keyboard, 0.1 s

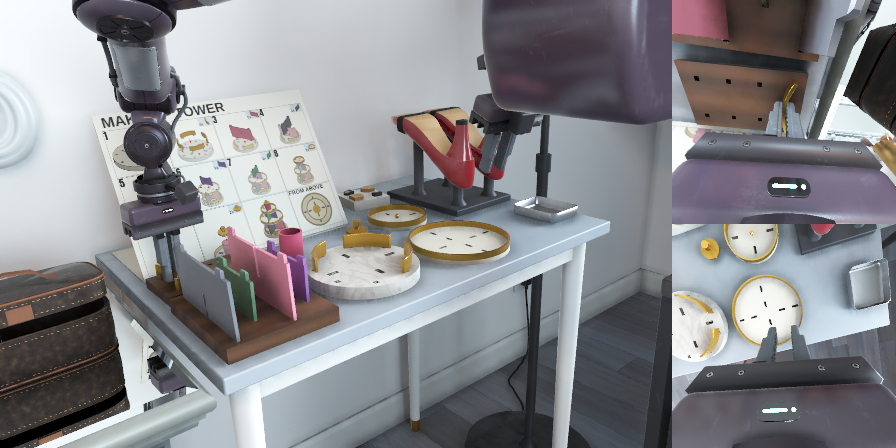R 252 237 986, -15 94 31, 90 0 44, 20. L -279 354 866, 0 100 0, -79 1 -62, 4. Base. Camera 389, -2 32 95, 100 6 0

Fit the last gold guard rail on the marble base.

L> r8 x4
